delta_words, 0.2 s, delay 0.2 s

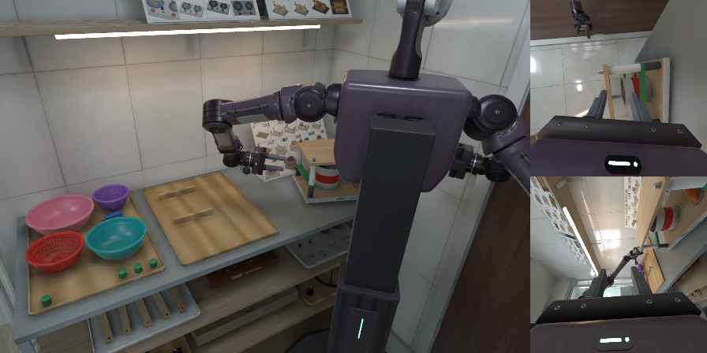R 590 508 1125, -87 -2 50, -1 100 3, 44. L 84 649 1310, 99 12 2, -13 98 17, 42. Base. Camera 823, 1 48 88, 100 -2 0

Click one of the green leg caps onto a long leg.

R away 1 L left 44 down 9 near 45 tipaway 6 cw 7 tipleft 6 B500500500
